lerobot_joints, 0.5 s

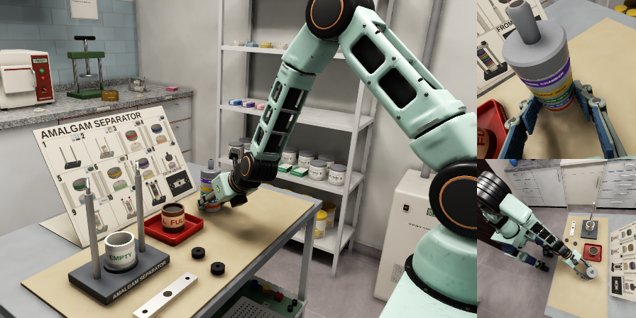R joints 13 44 7 118 23 -34 -15, 644 -128 39, 72 -27 -64, -34 -94 1, 57. Torso joints 388. Base. Camera 25 579 502, 57 -75 -33, -79 -61 4
{"j1.pos": 13.0, "j2.pos": 43.9, "j3.pos": 6.6, "j4.pos": 117.9, "j5.pos": 22.6, "j6.pos": -33.8, "j7.pos": -15.3, "grip.pos": 41, "t1.pos": 388.2, "forward.pos": 0.0, "left.pos": 0.0, "turn_left.pos": 0.0}

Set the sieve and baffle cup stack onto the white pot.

{"j1.pos": 11.4, "j2.pos": 38.0, "j3.pos": 7.0, "j4.pos": 122.7, "j5.pos": 23.6, "j6.pos": -32.6, "j7.pos": -15.9, "grip.pos": 35, "t1.pos": 388.3, "forward.pos": -0.1, "left.pos": -0.2, "turn_left.pos": 0.0}
